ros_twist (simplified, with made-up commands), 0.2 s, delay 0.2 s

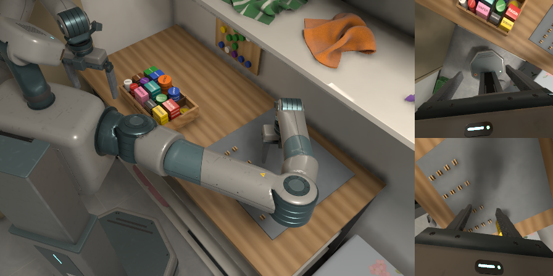R 322 -618 136, 0 1 -100, 28 -96 -1, 72. L 284 10 339, 0 0 -100, 0 -100 0, 128. Base. Camera -443 -583 1177, 60 17 -79, 28 -96 0

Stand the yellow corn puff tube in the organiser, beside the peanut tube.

right_twist: {linear: {x: -0.095, y: -0.173, z: -0.006}, angular: {x: -0.01, y: 0.01, z: -0.04}}
right_gripper: {position: 0.072}
left_twist: {linear: {x: 0.000, y: 0.000, z: 0.000}, angular: {x: 0.00, y: 0.00, z: 0.00}}
left_gripper: {position: 0.128}
cmd_vel: {linear: {x: 0.000, y: 0.000}, angular: {z: 0.00}}
